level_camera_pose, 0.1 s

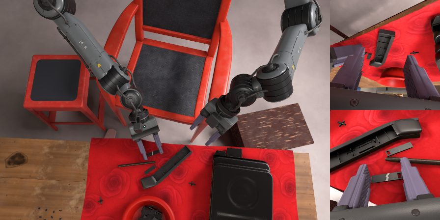R -39 851 121, 31 55 -78, -93 -1 -37, 47. L 123 768 170, -42 82 -39, 67 0 -74, 60. Base. Camera 871, 1 95 31, 100 -1 0
R490713280531555422407499463047 L531692292458582461567500426060 B500500500

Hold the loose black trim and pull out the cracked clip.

R490713280531555422407499463057
